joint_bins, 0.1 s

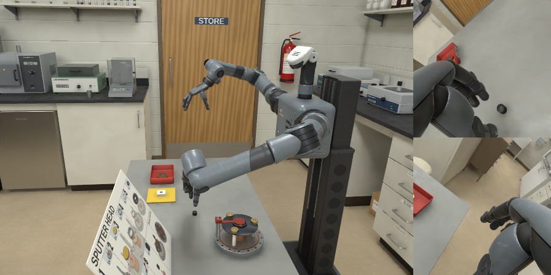R joints 72 101 -50 111 -88 71 -147, 521 -272 290, 0 -1 -100, 100 0 0, 96, tips 17 -13 122, 29 106 123, 6 107 125, -18 107 121. L joints 76 80 -98 70 -30 70 78, 568 328 92, 1 -2 -100, -4 100 -2, 37, tips 17 -20 123, 26 -73 125, 6 -74 124, -13 -40 67. Torso joints 556. Base. Camera 636 1342 681, -10 -94 -33, -99 10 2

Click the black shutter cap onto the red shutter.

128 128 128 128 128 128 128 255 128 128 128 128 128 128 128 128 128 128 128 128 128 122 128 125 127 127 128 97 128 128 128 128 128 128 128 128 128 128 128 128 128 128 128 128
